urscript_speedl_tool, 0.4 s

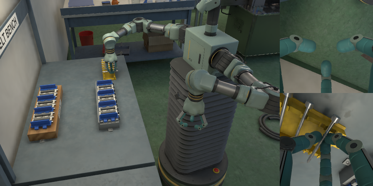R -208 889 1516, 0 100 0, 18 0 -98, 4, tips 0 -17 147, 6 2 147, -6 2 148. L 220 750 804, 0 100 -1, 26 1 97, 36, tips 0 26 132, 23 -13 132, -22 -13 132. Base. Camera 942, -1 58 81, 100 1 0

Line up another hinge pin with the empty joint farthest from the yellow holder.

speedl(in_tool([0.137, 0.196, -0.067, 0.00, 0.00, 0.00]), a=5) # right
rq_move(255) # right
set_thumb([0.000, 0.000, 0.000]) # right
set_index([0.000, 0.000, 0.000]) # right
set_middle([0.000, 0.000, 0.000]) # right
speedl(in_tool([0.000, 0.000, 0.000, 0.00, 0.00, 0.00]), a=5) # left
rq_move(191) # left
set_thumb([0.000, 0.000, 0.000]) # left
set_index([0.000, 0.000, 0.000]) # left
set_middle([0.000, 0.000, 0.000]) # left
set_base([0.000, 0.000, 0.000])
